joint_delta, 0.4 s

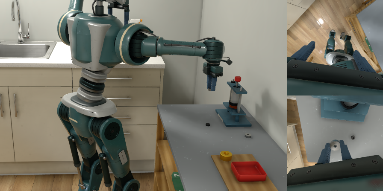R joints 92 58 -102 93 -90 80 -123, 484 -332 983, 0 -1 -100, -37 -93 1, 27. L joints 131 41 -82 122 -45 100 -92, 260 126 1270, 0 0 -100, 0 -100 0, 110. Torso joints 471. Base. Camera -1093 -1340 1626, 68 64 -36, 69 -72 4

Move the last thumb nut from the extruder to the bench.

R425542467661404422738473 B500500500
